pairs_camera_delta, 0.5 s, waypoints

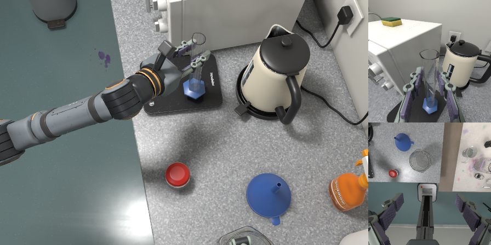R 88 241 571, -1 36 93, 21 91 -35, 106. L 27 -161 940, 64 -51 57, 72 64 -24, 30. Camera 1060, 1 -36 -93

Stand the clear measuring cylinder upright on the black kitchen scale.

R: position x=+0 y=+0 z=+0 | L: position x=-15 y=-28 z=+26 rotation rx=+0.0 ry=-1.9 rz=-4.8 grip=-30
